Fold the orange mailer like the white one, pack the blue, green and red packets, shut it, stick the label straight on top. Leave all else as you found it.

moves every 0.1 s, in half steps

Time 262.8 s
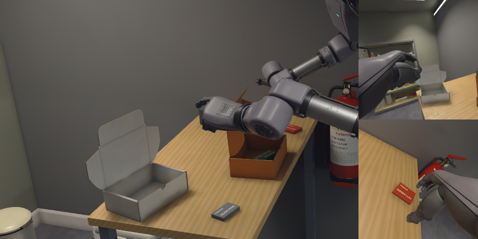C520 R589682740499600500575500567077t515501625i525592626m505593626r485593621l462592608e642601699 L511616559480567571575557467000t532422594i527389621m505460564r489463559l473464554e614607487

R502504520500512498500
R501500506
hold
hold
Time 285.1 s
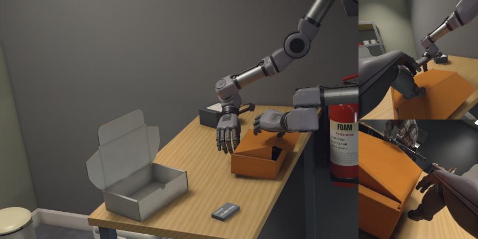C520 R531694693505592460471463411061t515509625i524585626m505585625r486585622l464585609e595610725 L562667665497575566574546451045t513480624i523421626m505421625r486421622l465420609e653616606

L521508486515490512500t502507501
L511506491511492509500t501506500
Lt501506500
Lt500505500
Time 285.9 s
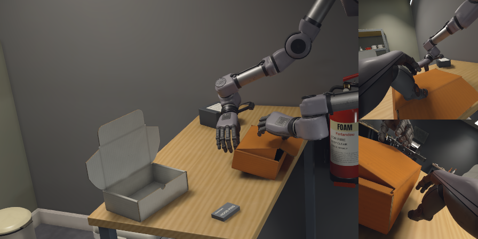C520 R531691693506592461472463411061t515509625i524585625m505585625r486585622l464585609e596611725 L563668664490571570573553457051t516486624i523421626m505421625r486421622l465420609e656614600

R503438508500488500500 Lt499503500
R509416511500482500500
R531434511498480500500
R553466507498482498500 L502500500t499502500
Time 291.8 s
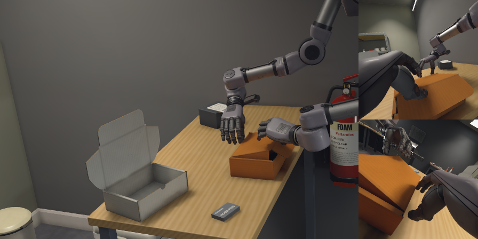C520 R536687699504592460468463413061t515509625i524584625m505585625r486585622l464585609e609618725 L563671664487567573571558460052t515486625i524420626m505420625r486420622l465419609e653615598

L499472508491508491500t498512500i501490500m500490500r499490500
L499476506489510491500t499516499i501490500m500489500r499489500l499494499
L499476506487510491500t500518498i501490500m500489500r499490500l499493498
L497476506487508489500t501518497i501490500m500489500r499490499l498492498
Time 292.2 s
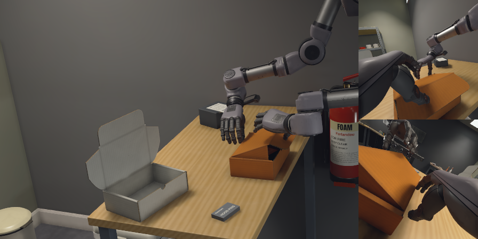C520 R536687699504592460468463413061t515509625i524585625m505585625r486585622l464585609e609618725 L562665665496573568572549451081t514503624i525407626m505406625r485406622l463410608e654615602

L499478508487508489500t501517496i501493500m500489500r499490499l498492497
L497478506487508489500t501514495i501495500m500491500r499491500l498493497
L495476507489504487500t501507497i501494499l499494497
L491476507492502485500t501500500l499496498
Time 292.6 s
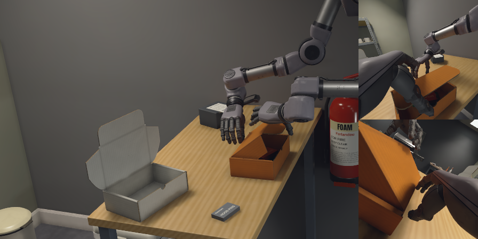C520 R536687699504592460468463413061t515509625i524585625m505585625r486585622l464585609e609618725 L562660666506579561573538443096t515521619i526397625m505394625r484394622l461400604e654617609

L490478505492500483500t500492504r500499500
L488480505490500481500t500492504
L490482505490500479500
Ri500500501 L492486505492500479500
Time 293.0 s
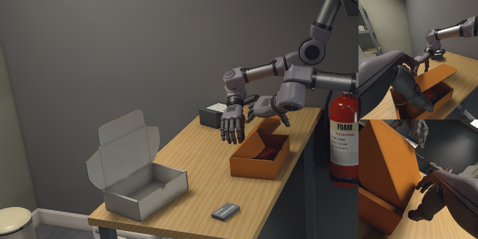C520 R536687699504592460468463413061t515509625i524585625m505585625r486585622l464585609e609618724 L560656667518581555578523441096t515514623i526396625m505394625r484394622l460398603e649619616

L500496502492500481500
Ri500499500 L504506500492500483500
Ri500500499 L510522499494500485500
L512534497495500486500
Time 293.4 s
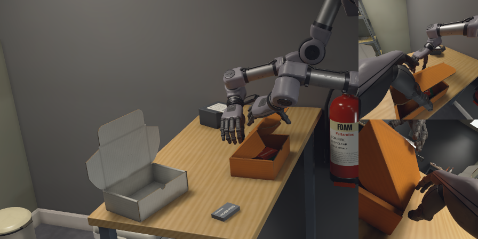C520 R536687699504592460468463413061t515509625i524584626m505585625r486585622l464585609e609618725 L561657667529581551580509441096t516513623i526396625m505394625r484394622l460398603e646620620

L512540497495500490500
L510536497
L506522497500500498500
Lr500501500
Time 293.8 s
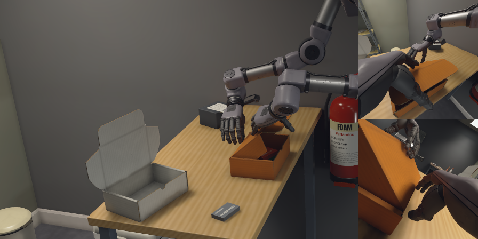C520 R536687699504592460468463413061t515509625i524585625m505585625r486585622l464585609e609618725 L564664666533580550580504440096t516513623i526396625m505394625r484393622l460398603e646620619

hold
hold
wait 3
L500498500
hold
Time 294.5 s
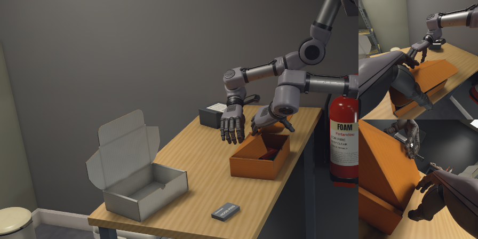C520 R536687699504592460468463413061t515509625i524585625m505585625r486585622l464585609e609618725 L564664666533580550580504440096t516513623i526396625m505394625r484393622l460398603e646620619

hold
hold
L496506502500502502500
L490512505500502504500
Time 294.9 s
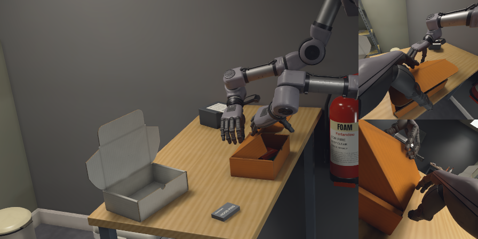C520 R536687699504592460468463413061t515509625i524585625m505585625r486585622l464585609e609618725 L563665667532581549580505440096t516513623i526396625m505394625r484394622l460398603e646620619

L488518503503500510500
L490520503505500514500
L490520503505500514500t499497501
L486520505505500512500
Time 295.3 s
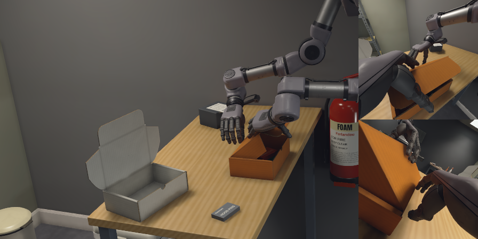C520 R536687699504592460468463413061t515509625i524584625m505585625r486585622l464585609e609618725 L560669667525581552579514440096t516515622i526396625m505394625r484393621l460398603e645621618

L486518505505500508500t498495502
Ri500501501 L488514505503500506500
L492508505t498494502r500502501
Lt498493502
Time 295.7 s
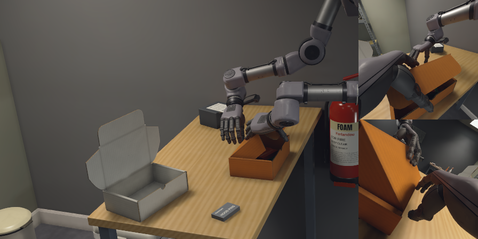C520 R536687699504592460468463413061t515509625i524584626m505585625r486585622l464585609e609618725 L558671668522581554578519441096t516515622i526396625m505393625r484392621l460398603e644621617

Ri500501500 Lt498493502r500503501
hold
Lt499492502i500502500l500501501
L496504500502502504500t499494502i499505501r500502501l501504502
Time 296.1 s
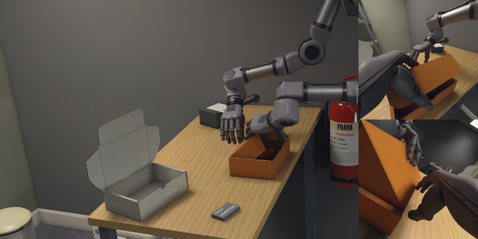C520 R536687699504592460468463413061t515509625i524584626m505585625r486585622l464585609e609618725 L558671669521581554578519441096t516511623i525399626m505393625r484392621l460399604e644621617

Ri500502499 L494506499505504508500t499496501i499507500l501506503
L496506498505502510500t499489503i500499500m500502501l500498499
L496504498503502510500t500474504i500505501m500506501r500503500
L496502500503500508500t500462503i499513503m500509501r500504501l499500500
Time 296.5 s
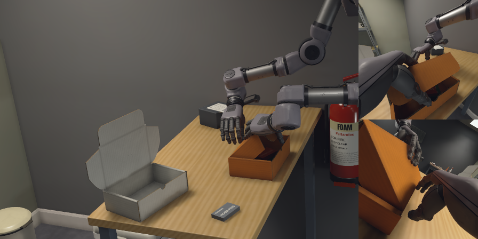C520 R536687699504592460468463413061t515509625i524584625m505585625r486585622l464585609e609618725 L557672668516581556575527440089t515501626i525399626m505396626r484394622l460398603e644621615

L496502502503500506500t501466501i499518503m500510501r500506501l500501501
L494502503500500496500t501474499i499519503m500511501r500506501
L490500503495502488500t501481498i499519502m500511500r500502500l500502501
L490500503495502490500t501478495i498523500m500520498r500501500l500502501
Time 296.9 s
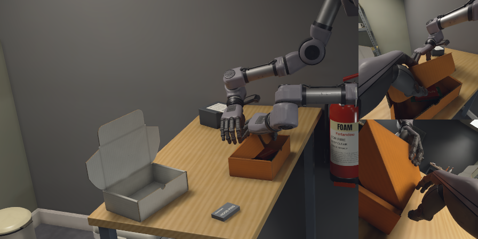C520 R536687699504592460468463413061t515509625i524585625m505585625r486585622l464585609e609618725 L555671669517581557576526440065t515485627i525406628m505403626r484399623l461402605e643621615

Ri500501501 L494502501t502476493i498526497m500521498r500501500l500502501
L496504498t501489496i499515497m500512499r500500499
L496502498500500500500t500499498i500505497r500499499
Ri500499500 L498502498500500502500t499503500i500500499m500502500
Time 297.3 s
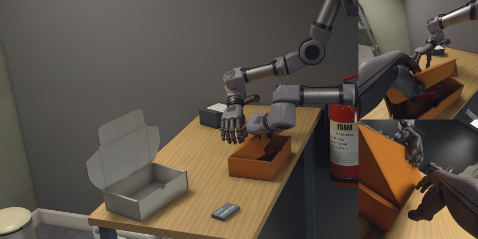C520 R536687699504592460468463413061t515509625i524586626m505585625r486585622l464585609e609618724 L555671669517581556576526440040t516476624i523423625m505417625r484399622l461403606e641622615

L498502498500500504500t499503500i501498500m500501500r500501500
L500502498503500506500t498503500i501498500m499500500r500501500
L502502498503500506500t499502500i500498500
Lt500501500i500498500
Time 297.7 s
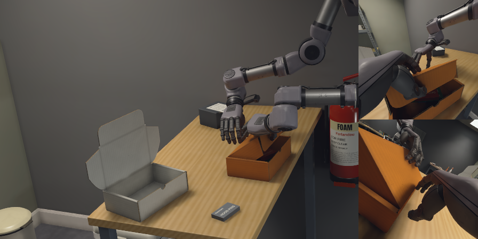C520 R536687699504592460468463413061t515509625i524584626m505585625r486585622l464585609e609618725 L555672669515581557575529440048t516482624i523421625m505417625r484400622l461403606e642621614

L498502500t500501500
Lm500499500
Ri500500499 Lt499500500i500499500
Lt498507500i500497500r501516500l502511503
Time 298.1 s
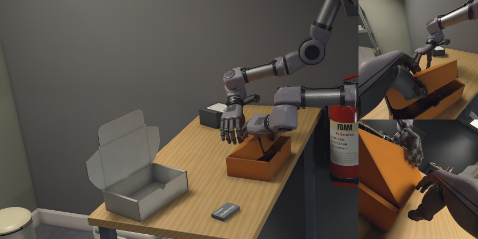C520 R536687699504592460468463413061t515509625i524584625m505585625r486585622l464585609e609618725 L554672669515581557575529440052t516485624i524419625m505416625r485401622l462404606e642621614

Lt498509500i500496500m500499500l502510503
Lt498508500
Lr500503500l501503501
R500500500 L500500500t498501500
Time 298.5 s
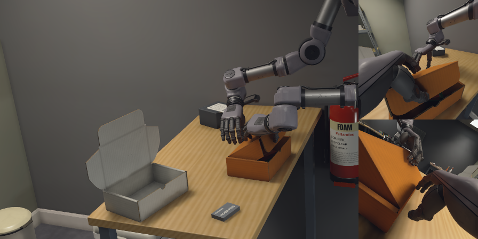C520 R536687699504592460468463413061t515509625i524585625m505585625r486585622l464585609e609618725 L554672669515581557575529440064t515495624i524416625m505416625r486416622l464414609e642621614

Ri500500501 Lt498499500
L500504500t498497500
Ri500501501 Lt498496500
Ri500501500 Lt498495500
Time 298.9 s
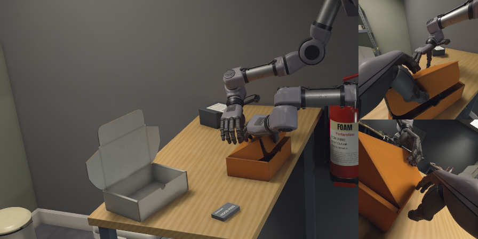C520 R536687699504592460468463413061t515509625i524584626m505585625r486585622l464585609e609618725 L555672669515581557575529440064t515495624i524416625m505416625r486416622l464415610e642621614

hold
Lt499494500
hold
R500500496500502500500 L500500502500506502500t499494501
